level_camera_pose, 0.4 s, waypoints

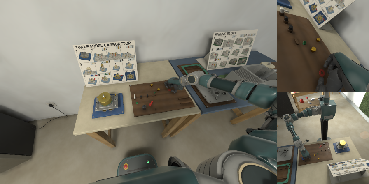R 239 553 450, 0 100 1, -65 -1 76, 19, tips 17 23 106, 17 71 108, 6 43 74, -10 40 66, -21 39 59. Base. Head -10 52. Camera 552, 0 79 61, 100 0 0
R560638363500600501435499576019t500500500i500500500m500500500r500500500l500500500 B500500500 E500500

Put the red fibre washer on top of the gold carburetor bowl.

R559640362500600502435499576019
